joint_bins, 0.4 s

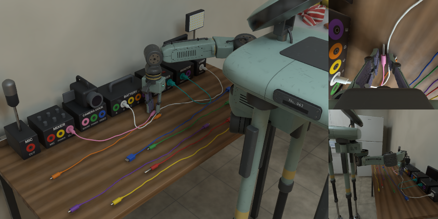R joints 55 104 -87 113 104 -87 126, 672 20 27, 0 0 -100, -93 -38 0, 23. Torso joints 576. Base. Camera -337 893 905, 61 -57 -55, -68 -74 0

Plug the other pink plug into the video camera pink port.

128 127 127 128 127 129 128 48 128 128 128 128
